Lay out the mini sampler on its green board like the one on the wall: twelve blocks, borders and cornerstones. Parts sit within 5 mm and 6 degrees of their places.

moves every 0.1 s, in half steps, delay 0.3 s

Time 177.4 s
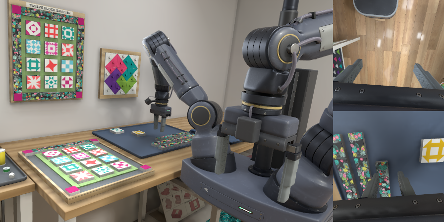C512 R504595582500600499429500571039e490492519 L541553356500600500570500428110e611471380

R549518533
R534518521
R517512511
hold
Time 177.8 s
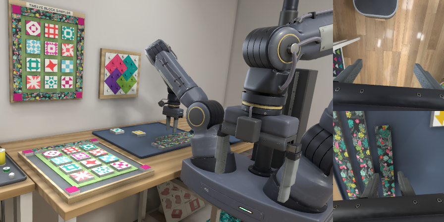C512 R518599592500600499429500571039e492499531 L541553356500600500570500428110e611471380

hold
hold
hold
hold
R501498498
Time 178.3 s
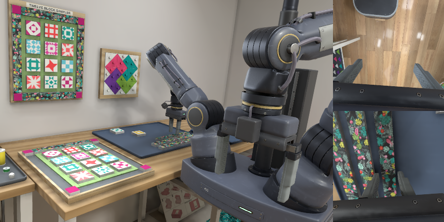C512 R520600593500600500429500571039e493501533 L541553356500600500570500428110e611471380

hold
R501500498
R501500498
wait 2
R503508499
R503518499
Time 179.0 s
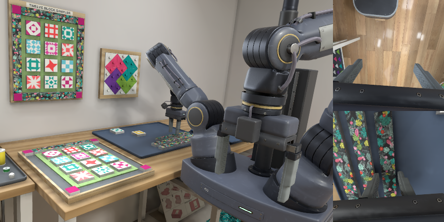C512 R520600593500600500429500571039e492501533 L541553356500600500570500428110e611471380

R503522499
R502518501
R503510499
R503504499
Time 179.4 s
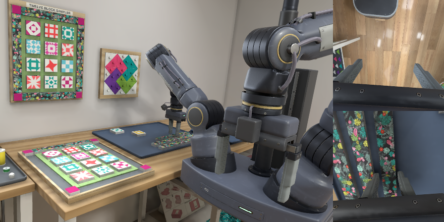C512 R520603593500600500429500571039e492502534 L541553356500600500570500428110e611471380

hold
R501498498500502500485
hold
hold
hold
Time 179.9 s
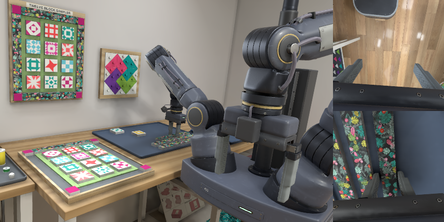C512 R520605593500600500429500571039e492503534 L541553356500600500570500428110e611471380

R502500501
hold
hold
hold
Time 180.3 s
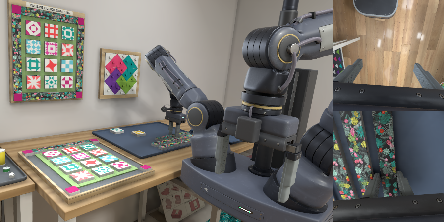C512 R520605593500600500430500571031e492503534 L541553356500600500570500428110e611471380

R503474499500500500504
R499450497500498500500
R492446485502490501500
R481464471500480500500
R470478456500470500500
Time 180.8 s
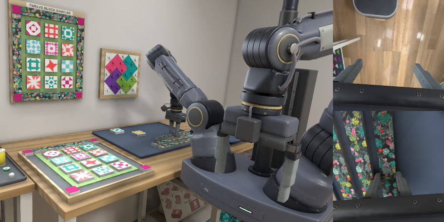C512 R520600593500600500430500571031e493500532 L541553356500600500570500428110e611471380

R466484447500464500500
R462486441500460500500
R461488439499458502500
R463490439497460501500
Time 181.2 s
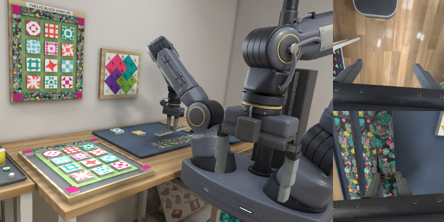C512 R514595585500600500418500557031e494492524 L541553356500600500570500428110e611471380

R463492439497458501500
R465492440500460500500
R466492439500460500500
R466492439499460502500
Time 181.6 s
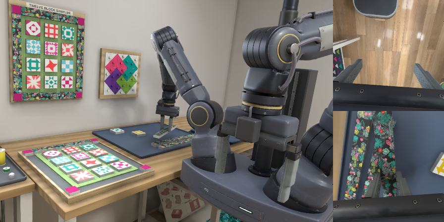C512 R506593573500600499405500530031e498483514 L541553356500600500570500428110e611471380

R466494439499460502500
R468496438499460502500
R469496436499458502500
R470496438499458502500
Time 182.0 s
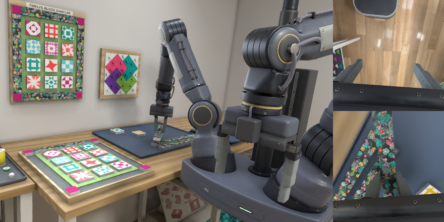C512 R499592560499600499400499502031e506476508 L541553356500600500570500428110e611471380

R470496438500458500500
R470496438500460500500
R472496435499460502500
R474496436499460502500
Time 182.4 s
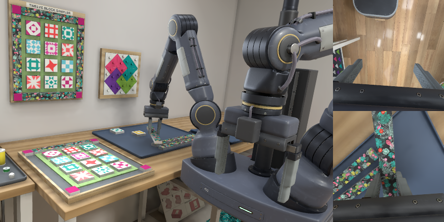C512 R492591547499600499404499472031e515472504 L541553356500600500570500428110e611471380

R475498437499460502500
R475498437499460502500
R475498437499460502500
R476498435499460502500
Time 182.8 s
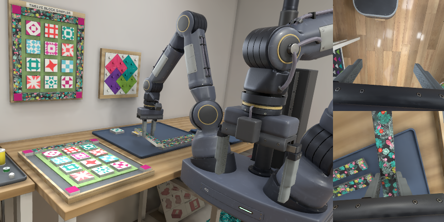C512 R486591534498600499416498446031e522470504 L541553356500600500570500428110e611471380

R476498435499458502500
R478498436500460500500
R479498434502458501500
R482500433499460502500
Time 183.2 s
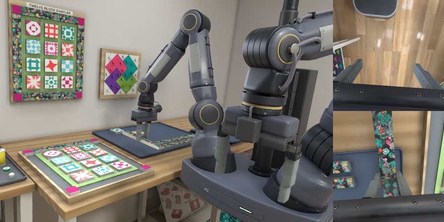C512 R481591521498600498435497424031e525469505 L541553356500600500570500428110e611471380

R482500433499460502500
R481500435499460502500
R483500434501460503500
R484500432499460502500
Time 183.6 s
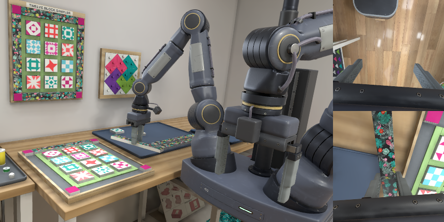C512 R476591507498600498460497409031e524469505 L541553356500600500570500428110e611471380

R484500432499460502500
R484500432499458502500
R486500433501458503500
R489500432501460503500
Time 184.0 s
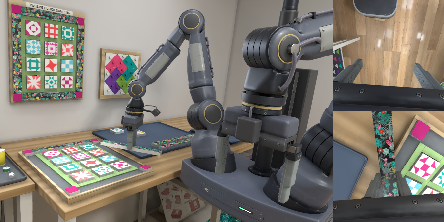C512 R473591493498600498488497401031e520470504 L541553356500600500570500428110e611471380

R487500431499460502500
R487502431499460502500
R490502430499460502500
R492502431501460503500
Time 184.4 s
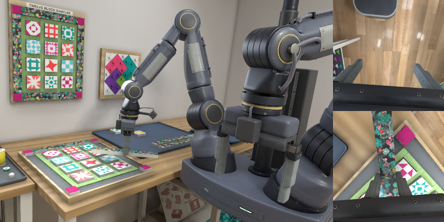C512 R470592479497600497517498401031e515471501 L541553356500600500570500428110e611471380

R492502431501458503500
R492506429501458503500
R493506432499460502500
R497506438499464502500
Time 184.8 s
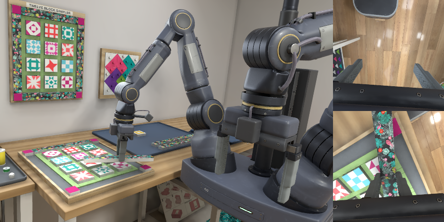C512 R467593465497600497545499411031e508473496 L541553356500600500570500428110e611471380

R496506449499470502500
R498508459499478502500
R499508470500484500500
hold
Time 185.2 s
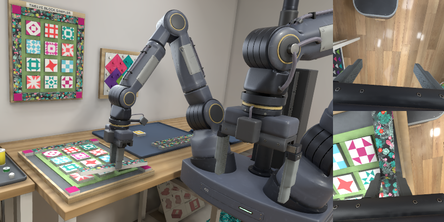C512 R466594452496600496566500425031e502475490 L541553356500600500570500428110e611471380

R502500496
hold
hold
hold
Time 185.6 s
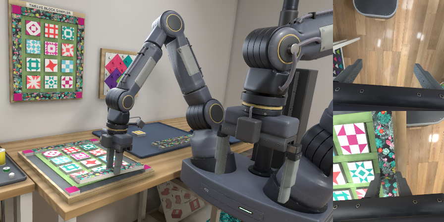C512 R465596448497600496571500430031e500476487 L541553356500600500570500428110e611471381

hold
hold
R501498503
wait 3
R504508502
R504516502
R505518504
R506514505
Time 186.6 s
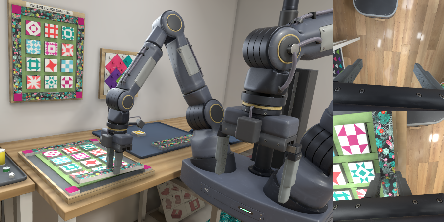C512 R465596448497600496571500430031e499476487 L541553356500600500570500428110e611471380

R506512505503500499500
R505514503506500496500
R502514501507500495500
R500512500
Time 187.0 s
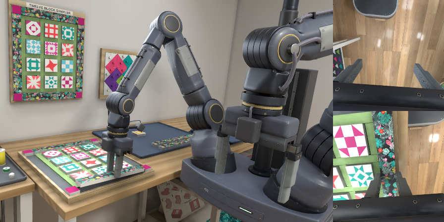C512 R466599449497600496571500430031e497477485 L541553356500600500570500428110e611471380

R500504500501500498500
hold
hold
R500500500499500502510
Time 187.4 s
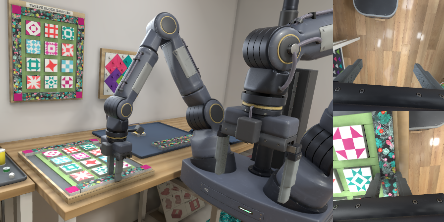C512 R466602449500600500571500430031e495479483 L541553356500600500570500428110e611471380

R500500500499500502507
hold
R502500501
hold
hold
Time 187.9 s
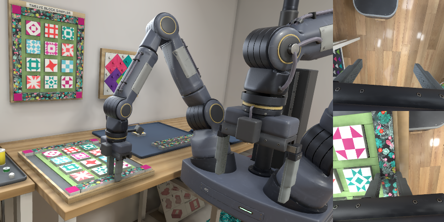C512 R466602449500600500571500430041e495479483 L541553356500600500570500428110e611471380

hold
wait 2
R502482501
R500468504
R494466526
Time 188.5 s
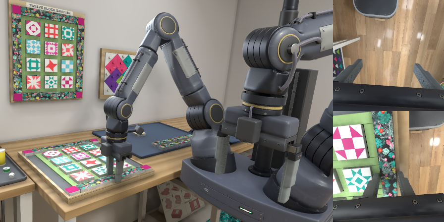C512 R466602449500600500571500430038e495479483 L541553356500600500570500428110e611471380

R488474552
R483482581
R480486599
R482488609
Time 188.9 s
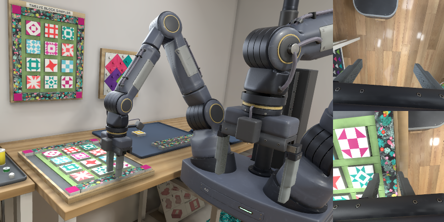C512 R465597452499600500571500430038e499476488 L541553356500600500570500428110e611471380

R486490611
R491492614
R495492614
R502492614
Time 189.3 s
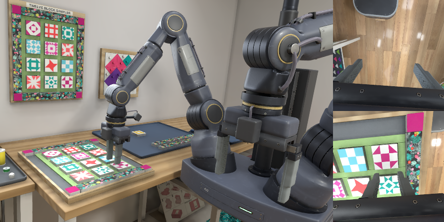C512 R461594472500600500571500430038e505474497 L541553356500600500570500428110e611471380

R510494612
R518496613
R525496613
R533496610
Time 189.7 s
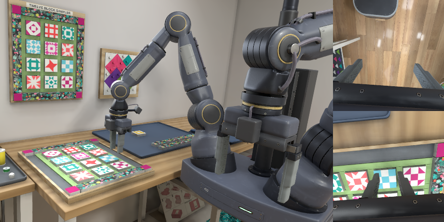C512 R461593495500600500571500430038e510473502 L541553356500600500570500428110e611471380

R540498604
R549498600
R557498597
R567500595
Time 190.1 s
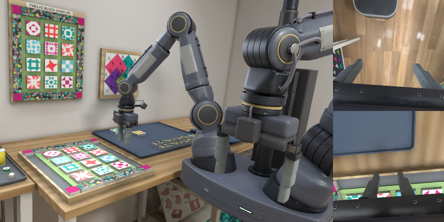C512 R466592517500600500571500430038e513472504 L541553356500600500570500428110e611471380

R572502589
R580504582
R585504575
R591506569501500498500
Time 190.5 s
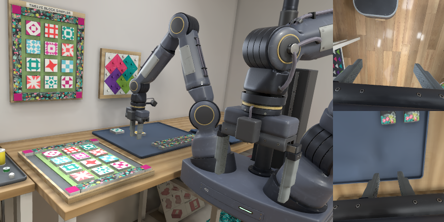C512 R478593537499600500571500430038e514472506 L541553356500600500570500428110e611471380

R597506566
R596506558
R602508555
R602512550
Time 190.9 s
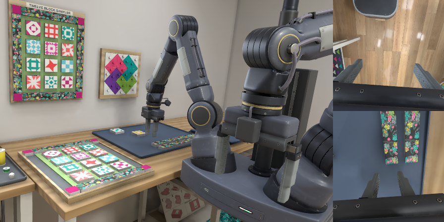C512 R495594552500600500571500429038e513474508 L541553356500600500570500428110e611471380

R601514543
R591514536
R582514529
R557516519
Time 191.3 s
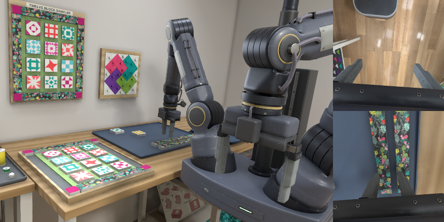C512 R515596563500600500571500429038e510477515 L541553356500600500570500428110e611471380

R539518512
R520512505
hold
hold
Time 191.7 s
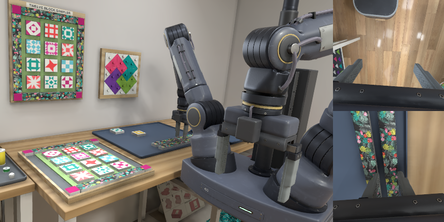C512 R530599568500600500571500430038e509482523 L541553356500600500570500428110e611471380

hold
hold
R501510498
R501518498
R501522498
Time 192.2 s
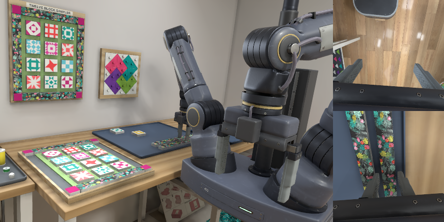C512 R531600569500600500571500430038e509482523 L541553356500600500570500428110e611471380

R502520501
hold
R502504501
hold
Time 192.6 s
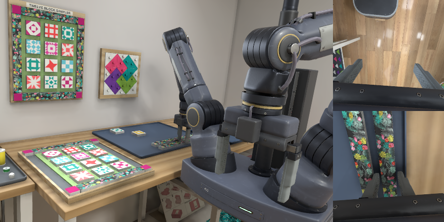C512 R531604569500600500571500430038e508485526 L541553356500600500570500428110e611471380

R501500498500500500486
hold
hold
hold
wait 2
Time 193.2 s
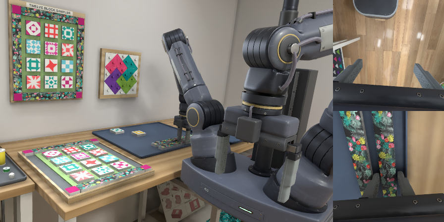C512 R531605569500600500571500430036e508485527 L541553356500600500570500428110e611471380

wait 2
R502472501
R498448499500502500500
R484446488500510500500
R468462475499520502500
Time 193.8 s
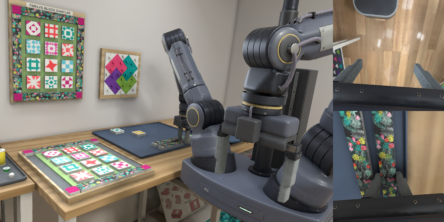C512 R531604569500600500571500430031e508484525 L541553356500600500570500428110e611471380

R448472461499530502500
R439480452502536501500
R431486446502540501500
R429488445499542502500
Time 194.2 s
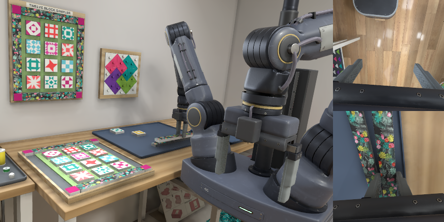C512 R525595565500600500562500421031e511477515 L541553356500600500570500428110e611471380

R431490446499542502500
R432492444499542502500
R431494441499542502500
R433494442499542502500
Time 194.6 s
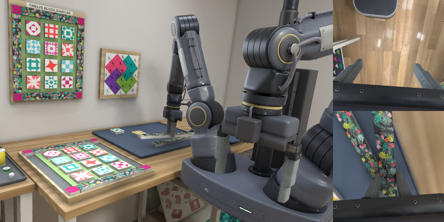C512 R511592554500600501537501407031e517472506 L541553356500600500570500428110e611471380

R433496442499542502500
R433498442501544503500
R433500441501544503500
R436500440499544502500
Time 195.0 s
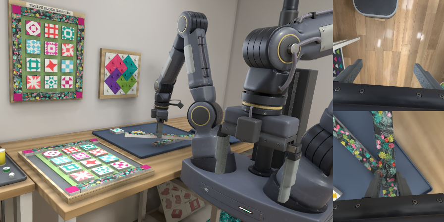C512 R496592542499600501509501400031e522469503 L541553356500600500570500428110e611471380

R434500439499544502500
R436500440499542502500
R437502438499542502500
R439502439498542504500
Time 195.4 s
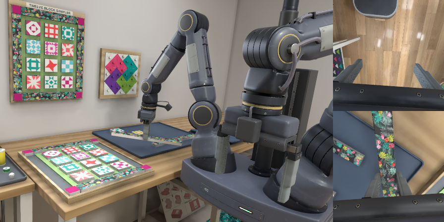C512 R483592529499600502479502402031e522470504 L541553356500600500570500428110e611471380

R438504436498542504500
R441506440499540502500
R446508442499538502500
R456508454499532502500
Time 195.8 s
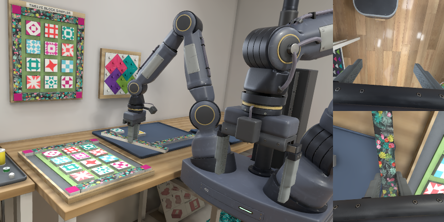C512 R469593517498600502452501412031e516471504 L541553356500600500570500428110e611471380

R468510464499524502500
R478510476499516502500
R488506488499510502500
hold
